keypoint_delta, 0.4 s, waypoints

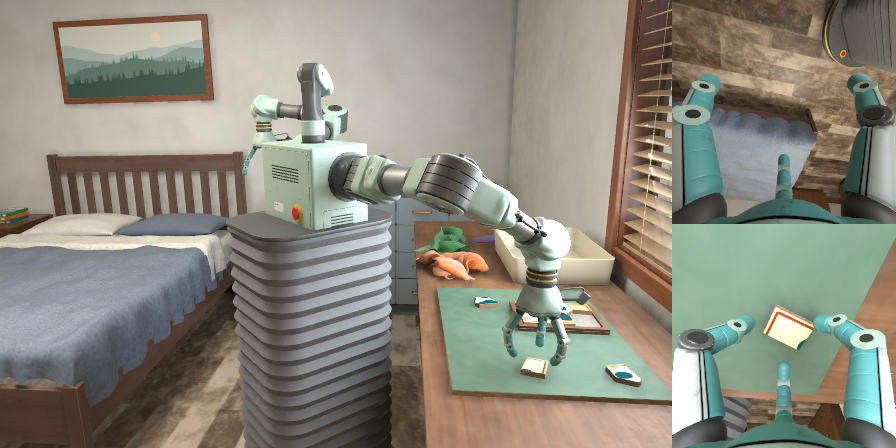R 409 528 1002, -1 100 0, -51 0 -86, 75, tips 0 -45 147, 39 23 147, -39 22 147. L -274 260 1975, 0 100 0, 56 0 -83, 142, tips 0 82 147, 71 -41 147, -71 -41 147. Base. Camera 584, -1 23 97, 100 3 0

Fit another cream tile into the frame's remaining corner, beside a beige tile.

R498502497502499504501499494t500499500i500500500m500500500 L500500501 B500500500
